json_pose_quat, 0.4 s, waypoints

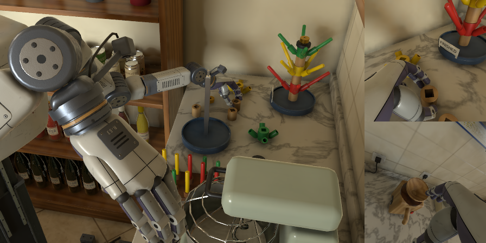R 620 -86 555, 0 0 -100, 100 0 0, 96, tips 15 -12 123, 21 106 124, 4 106 125, -13 107 122, -28 104 102. L 286 827 36, 57 5 -82, 9 -100 0, 42, tips 15 -19 124, 24 -76 126, 6 -75 125, -10 -40 66, -22 -39 59. Base. Camera 859 -326 969, -45 63 -63, 82 58 -1
{"right": {"position": [0.620, -0.086, 0.555], "rotation": [0.000, 0.707, 0.707, 0.000], "gripper": 0.096, "thumb": [0.015, -0.012, 0.123], "index": [0.021, 0.106, 0.124], "middle": [0.004, 0.106, 0.125], "ring": [-0.013, 0.107, 0.122], "little": [-0.028, 0.104, 0.102]}, "left": {"position": [0.286, 0.827, 0.036], "rotation": [0.012, -0.953, -0.042, -0.300], "gripper": 0.042, "thumb": [0.015, -0.019, 0.124], "index": [0.024, -0.076, 0.126], "middle": [0.006, -0.075, 0.125], "ring": [-0.010, -0.040, 0.066], "little": [-0.022, -0.039, 0.059]}, "base": [0.000, 0.000, 0.000]}

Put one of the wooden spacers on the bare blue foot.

{"right": {"position": [0.619, -0.087, 0.555]}, "left": {"position": [0.288, 0.827, 0.033], "rotation": [0.013, -0.953, -0.042, -0.301], "thumb": [0.015, -0.018, 0.124], "index": [0.024, -0.075, 0.126], "little": [-0.021, -0.039, 0.059]}}
